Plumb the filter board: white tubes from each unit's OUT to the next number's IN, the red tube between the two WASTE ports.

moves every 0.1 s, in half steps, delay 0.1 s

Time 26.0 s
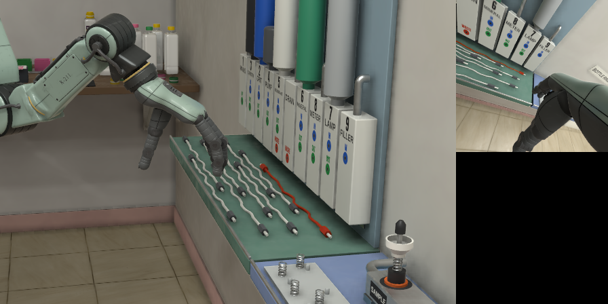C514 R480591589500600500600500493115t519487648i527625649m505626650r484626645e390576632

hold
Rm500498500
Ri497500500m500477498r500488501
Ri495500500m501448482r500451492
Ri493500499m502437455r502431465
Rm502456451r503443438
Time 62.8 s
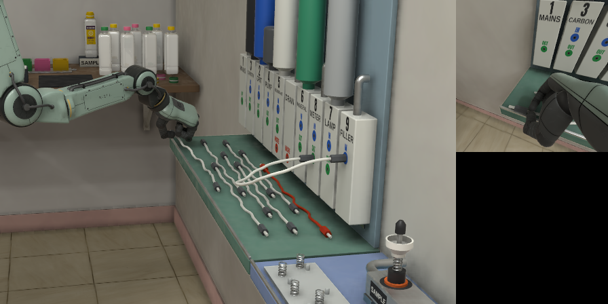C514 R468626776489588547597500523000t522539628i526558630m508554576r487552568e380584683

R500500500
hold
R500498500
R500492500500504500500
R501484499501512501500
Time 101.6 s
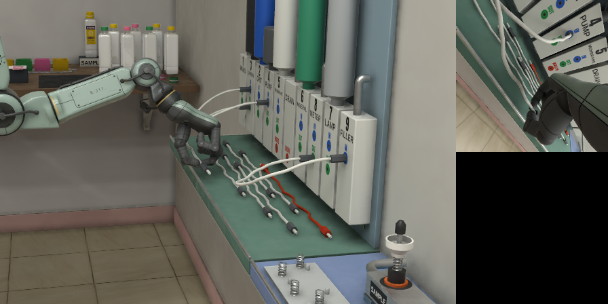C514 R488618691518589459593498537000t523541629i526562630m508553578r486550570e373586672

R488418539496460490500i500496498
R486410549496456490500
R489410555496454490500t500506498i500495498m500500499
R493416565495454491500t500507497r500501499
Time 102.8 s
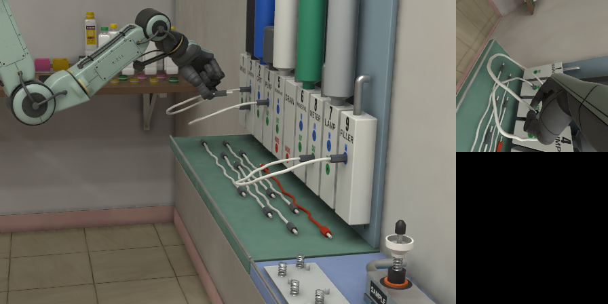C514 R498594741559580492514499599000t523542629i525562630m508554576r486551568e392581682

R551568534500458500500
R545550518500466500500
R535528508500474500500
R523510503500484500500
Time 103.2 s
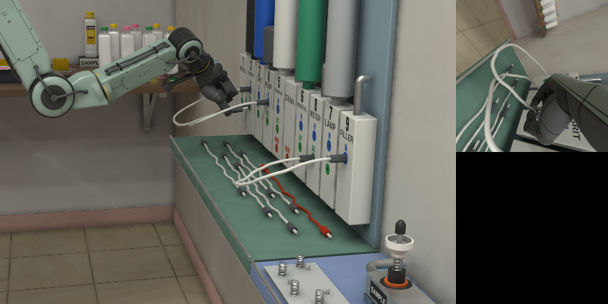C514 R507602745560580505492500600000t523542629i525562630m508554576r486551568e402576683

R513504502
Rt500507497i501495497m500500499
Rt500505498i501496498m500499500
Rm500499501r500500501
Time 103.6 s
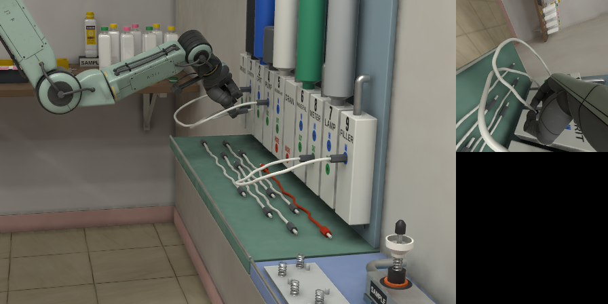C514 R508603746560580506489500599000t523541629i525562630m508554576r486551568e404575683

Rm500499502
Rm500500502r500499502
hold
hold
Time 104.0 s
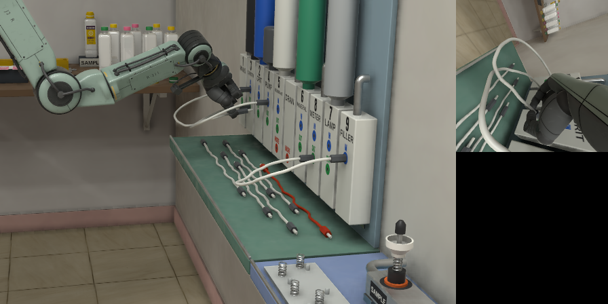C514 R508603746560580506489500599000t523541629i526562630m508553578r486551570e404576683

R504500502500502506500
R508502503497508511500
R514502503495512515500m500500501
R517502506497510517500
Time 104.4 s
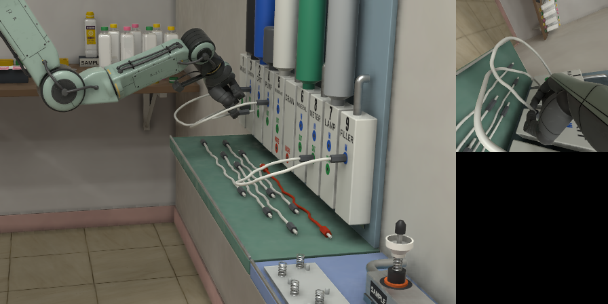C514 R510604746554584502494501600000t523541629i526562630m508554578r486550570e407573685

R518500505
R515500505500498497500
R517500503502494490500
R521498505503494489500
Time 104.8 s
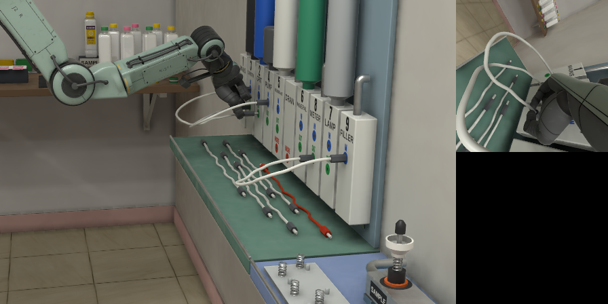C514 R514604747554584502494501600000t523541629i526562630m508554579r486550570e411571686

R527498505m500500499
R527500505t500506498i501495498m500500498r500501499
R527498505t500507498i501494498r500501498
R523500503t500508497i501494497m500500498
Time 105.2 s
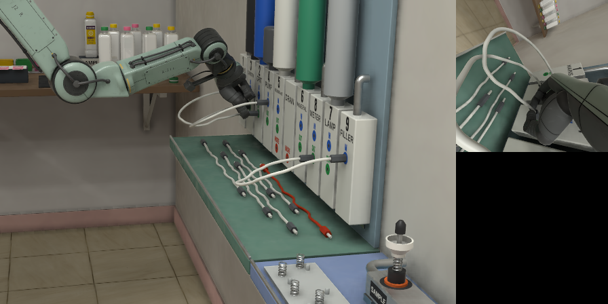C514 R516604748555584503493501600000t523541628i526561629m508554577r486551569e413570687

R520496503t500509497i501494497
hold
hold
R517498503
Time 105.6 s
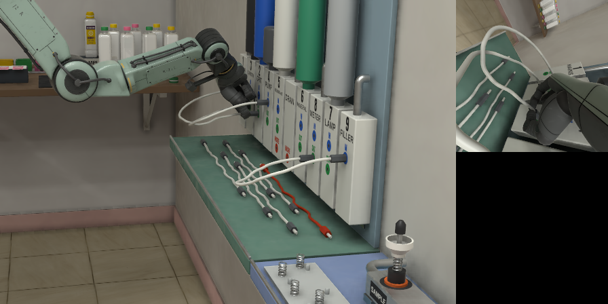C514 R517604748555583503493501600000t524541628i527561629m508554576r486551568e413569687

R516498502
R508498500t499506498i499498499m500500503r500499502
R501498499t499500500i498507501m500498508r500497507
R503498500t499497501i497513502m500498510r500499508
R504498502t499496501i497514502m499500507r500499507
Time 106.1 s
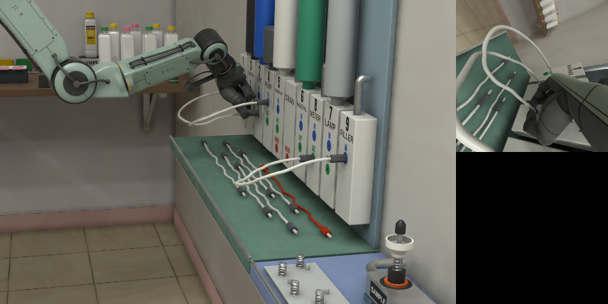C514 R517604748556583503493501600000t523541628i525568630m509552584r486549574e412570686

Rt499496501m499501506r500499506
Rt499498500i499503500m500500503r500500503
R500498500m500500502r500500503
R500494500r500500502
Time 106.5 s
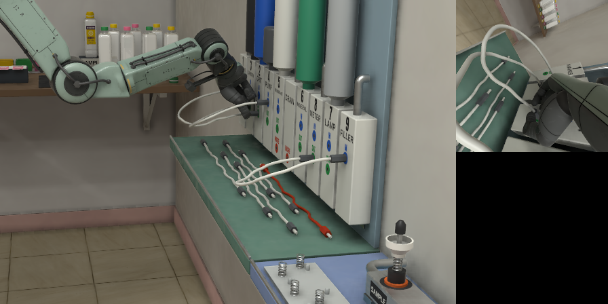C514 R517604748555583503493501600008t522537629i523576631m508552589r486549579e413570686

R497486500
R489468497500510500500
R480448491501520501500
R473434471501530501500r500500499
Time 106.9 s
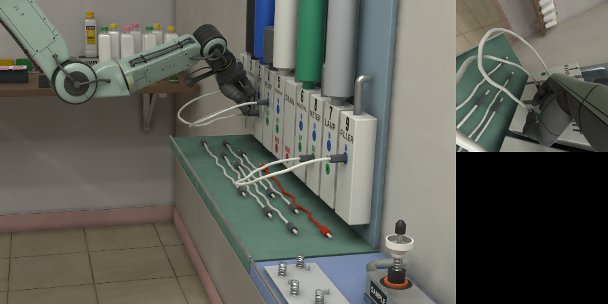C514 R515598747555583501498500600008t522537629i523576631m508552589r487548581e410571687

R469428447500538500500
R475438424503542500500
R486456406504544502500
R496478397504546502500
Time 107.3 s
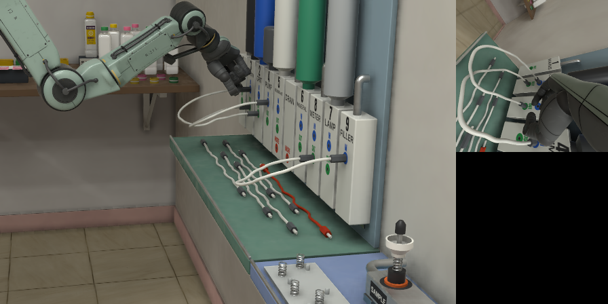C514 R509583731553584485530498595008t522537629i523576631m508552589r487548580e403576683

R502494394504546502500
R504512394503546503500
R506526395501546504500
R506538398500544503500
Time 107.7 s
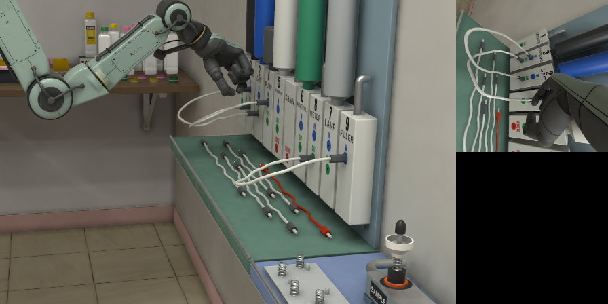C514 R509584710545585473557495582008t522537629i523576631m508552589r487548580e398579677

R506548401500544503500
R506554404500546503500
R507558405500546503500
R507560408498546504500
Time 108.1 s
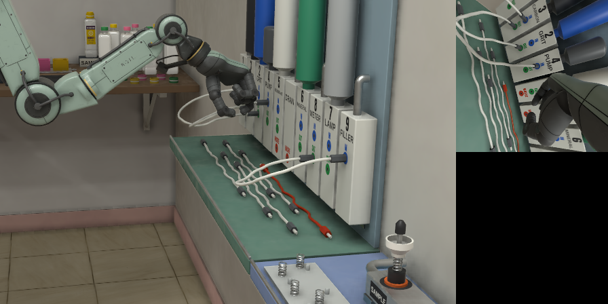C514 R510594688532587462581496558008t522537629i523576631m508552589r487548580e393581673

R507562408498546504500
R507564411500544503500
R506562420500542503500
R504556441500538503500
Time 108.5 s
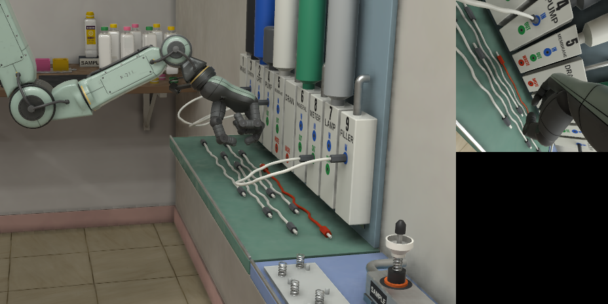C514 R510609667512588454597499524008t522537629i523576631m508552589r487548580e393581671

R502548465499532501500
R500534486499520501500
R499518499499508501500
R499508501
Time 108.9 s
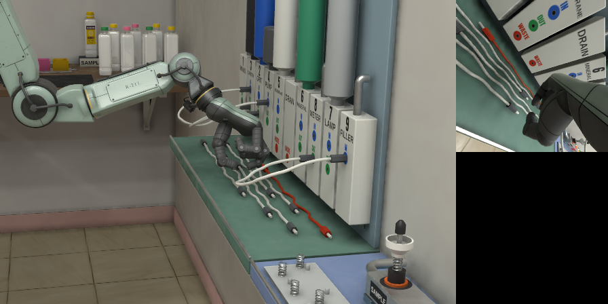C514 R510616662504588453600500508008t522537629i523576631m508552589r487548580e395581672

hold
hold
hold
R500506503
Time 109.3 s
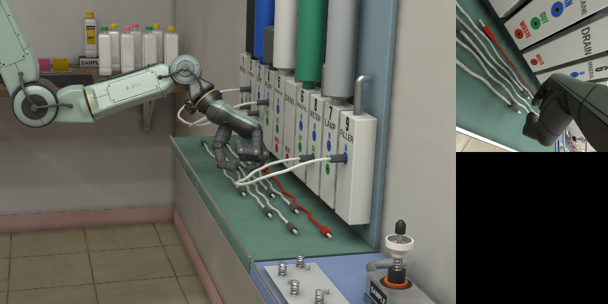C514 R510617662504588452600500508008t522537629i523576631m508552589r487548580e395581672

R500514506
R498526510
R495536513
R495540513
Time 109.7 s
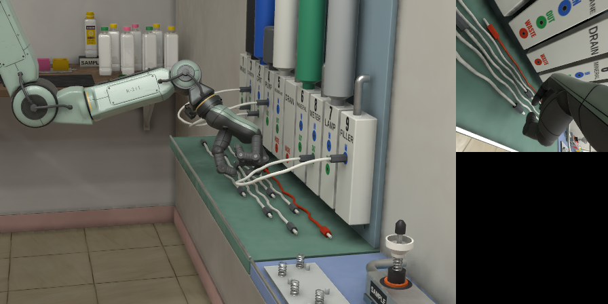C514 R510622664503588452600500508008t522537629i523576631m508552589r487548580e394581672

R497538508501498499500
R486526500
R472512494
R463502493
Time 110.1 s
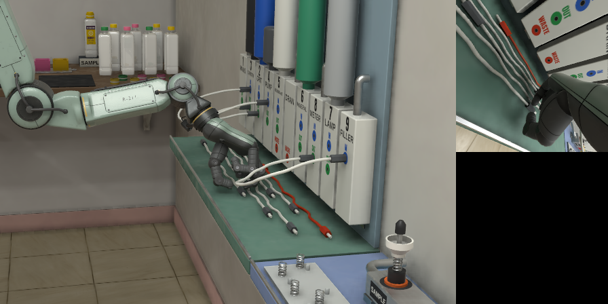C514 R506628664504588453600500509008t522537629i523576631m508552589r487548580e390582672

R463500493
R479502506
R497504520
R504506524
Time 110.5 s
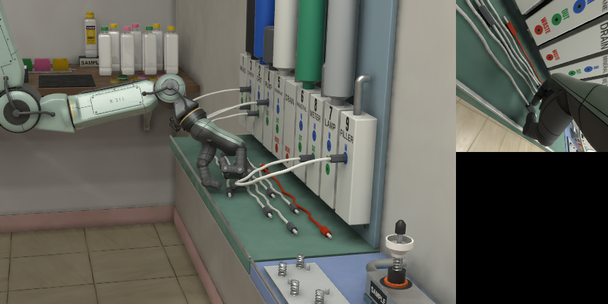C514 R502628666505588453600499509008t522537629i523576631m508552589r487548580e385584671

R505506523
R502506514
R501506504
hold
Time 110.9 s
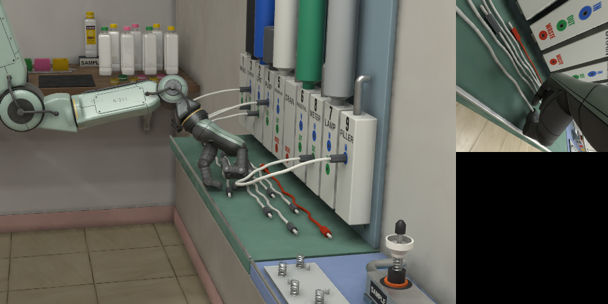C514 R502630669504588453600500508008t522537629i523576631m508552589r487548580e386583672

hold
hold
R500502500t500503500i500496500
R500504500t501504500i501495500
Ri501495500
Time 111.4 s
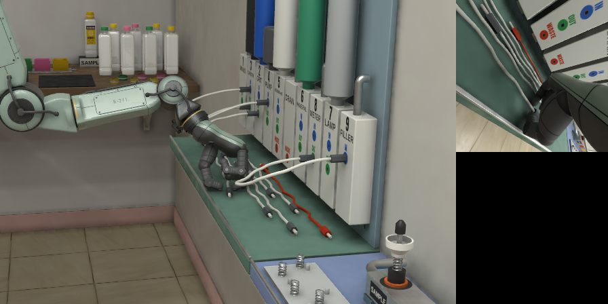C514 R503630669505588453600499509003t522540629i524572631m508552589r487548580e386583672

Rt500502500i501495500
Rt500502500i501495500
Rt499503500i500495500
Rt500503500i500495500
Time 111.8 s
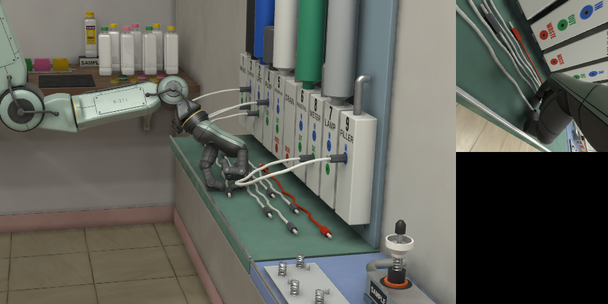C514 R503630669505588453600499509000t522542629i525567630m508552589r487548580e386583672

Rt500504500i500495500
Rt500504500i500496500
R499502499t500505500i501495500
R499496499t500502499i500498499
R499488499t501504498i501496498r500500499
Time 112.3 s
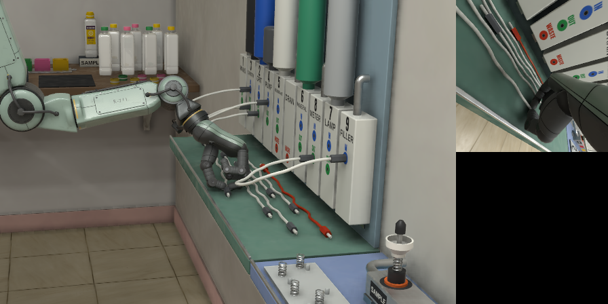C514 R503630669505588453600499509000t522545630i525565632m508552589r487548580e386583672

R499478499t501507496i501493496m500500497r500500496
R500472500t500506497i501494497m500500496
R500480500i501496498m500500496r500500496
Rm500500496r500500497
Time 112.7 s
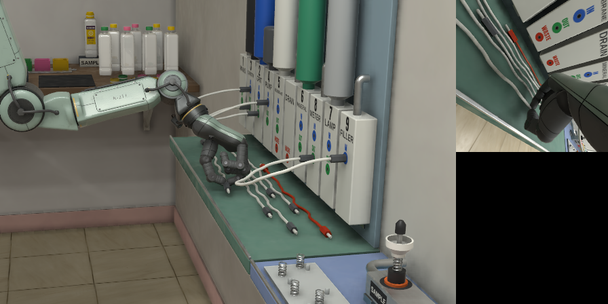C514 R503625669505588453600499509000t522545630i525564631m508552585r487548576e386583672

Rm500500496r500500497
Rm500500496r500501497
Rm500500497
R500496500m500501497r500501498
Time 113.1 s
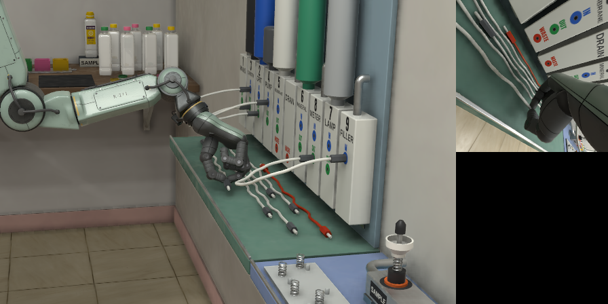C514 R503625669504588453600500509000t522545630i525564631m508552581r487549572e387583672

R500490500499496501500r500501498
R504474493496484504500
R508458482493470504500
R512448469490460504500i500495497
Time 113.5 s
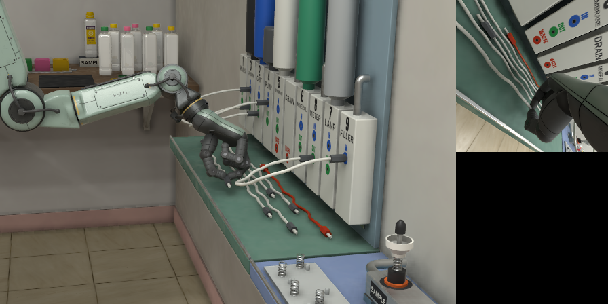C514 R503621668507587451599502517000t522545630i525564631m508553579r486550570e387583671

R517444457487456504500i501494497m500500499r500501499
R520440448486454505500t500507496i501493496m500500498r500501498
R521440444486452505500t501508496
R523442440486452505500t501509495i502492495
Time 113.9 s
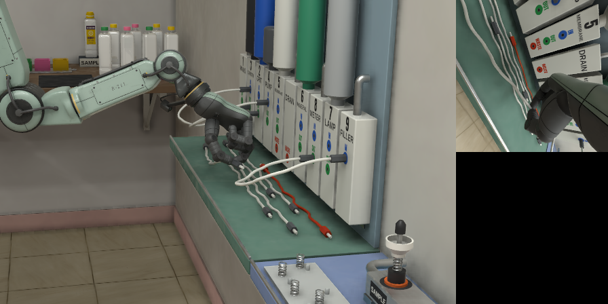C514 R508607656524582448585509553000t522545630i525564631m508553577r486551568e390582667

R526444437486450505500m500501499
R527452433486450508500
R532460429486450508500r500501499
R536470425488450508500
